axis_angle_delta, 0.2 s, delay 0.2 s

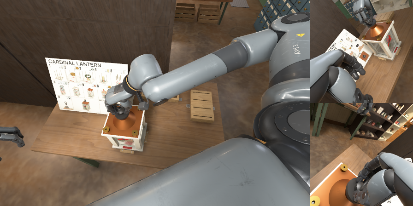R 409 -14 1125, 0 1 -100, 41 91 0, 16, tips 17 31 123, 25 62 124, 6 64 124, -13 40 59. L 384 329 1168, 0 1 -100, -50 87 1, 45, tips 17 -16 123, 26 -77 125, 6 -77 125, -13 -40 66. Base. Head -23 57. Camera 113 -27 1597, 50 -21 -84, -39 -92 0

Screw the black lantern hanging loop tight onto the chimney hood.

right position: 0.3 0.1 -0.1; rotation: 0.00 -0.01 -1.00 46.7; gripper: 0.1; thumb: 0.2 1.3 -0.4; index: -0.1 -0.8 -0.2; middle: 0.0 -0.9 -0.3; ring: 0.0 0.1 -0.2
left position: 0.1 0.0 0.0; rotation: 0.38 0.92 -0.10 0.1; thumb: 0.0 0.0 0.0; index: 0.1 0.0 0.0; middle: 0.0 0.0 0.0; ring: 0.0 0.0 0.0
base: 0.0 0.0 0.0
